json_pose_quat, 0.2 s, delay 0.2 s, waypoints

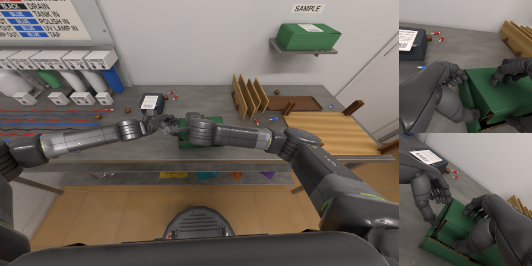R 466 24 107, 22 13 -97, 97 5 23, 57, tips 15 11 125, 21 81 125, 4 85 125, -13 81 121, -27 80 109. L 496 85 81, 3 -72 -69, -100 -8 5, 67, tips 17 -6 125, 21 -87 125, 4 -88 125, -13 -88 122, -27 -90 109. Base. Head -3 50. Camera 84 -2 576, 61 -3 -79, -5 -100 0
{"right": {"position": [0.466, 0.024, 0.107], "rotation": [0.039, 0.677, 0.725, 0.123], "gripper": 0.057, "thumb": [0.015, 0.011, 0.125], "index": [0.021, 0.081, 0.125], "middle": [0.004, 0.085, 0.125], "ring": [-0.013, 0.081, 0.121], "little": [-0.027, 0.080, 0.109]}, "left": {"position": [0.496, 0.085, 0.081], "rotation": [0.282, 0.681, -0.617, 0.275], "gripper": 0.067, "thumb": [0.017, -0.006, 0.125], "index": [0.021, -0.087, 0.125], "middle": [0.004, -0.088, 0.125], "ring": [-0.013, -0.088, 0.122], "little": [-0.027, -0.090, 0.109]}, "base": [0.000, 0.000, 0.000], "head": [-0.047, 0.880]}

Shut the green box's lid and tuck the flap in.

{"right": {"position": [0.457, 0.023, 0.102], "rotation": [-0.024, 0.685, 0.726, 0.061], "gripper": 0.047, "thumb": [0.016, 0.018, 0.124], "index": [0.021, 0.080, 0.125], "middle": [0.004, 0.081, 0.125], "ring": [-0.013, 0.080, 0.121]}, "left": {"position": [0.494, 0.085, 0.067], "rotation": [0.277, 0.682, -0.622, 0.268], "gripper": 0.052, "thumb": [-0.003, -0.017, 0.122], "index": [0.019, -0.083, 0.125], "middle": [0.004, -0.087, 0.125], "ring": [-0.013, -0.088, 0.121], "little": [-0.027, -0.089, 0.109]}, "head": [-0.046, 0.878]}
